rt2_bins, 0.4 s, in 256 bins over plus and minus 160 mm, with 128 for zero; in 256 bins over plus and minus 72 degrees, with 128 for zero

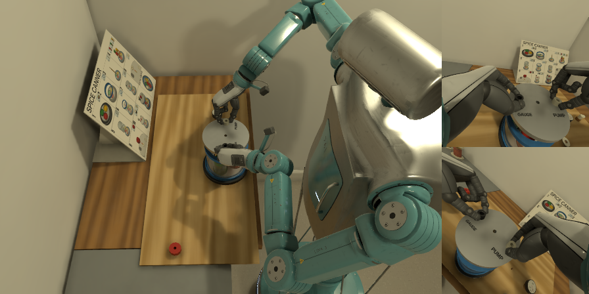R 370 -289 192, -3 15 -99, 98 20 0, 6, tips 16 32 124, 16 61 125, 7 44 63. L 371 -179 191, 16 -80 -58, -98 -20 0, 5, tips 16 -33 124, 16 -62 125, 7 -45 63. Base. Camera 385 593 1180, 0 -62 -79, -100 1 -1

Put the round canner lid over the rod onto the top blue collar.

0 128 128 115 128 128 128 255 128 128 128 128 128 128 128 128 128 128 129 115 129 128 128 255 128 128 128 128 128 128 128 128 128 128 128 128
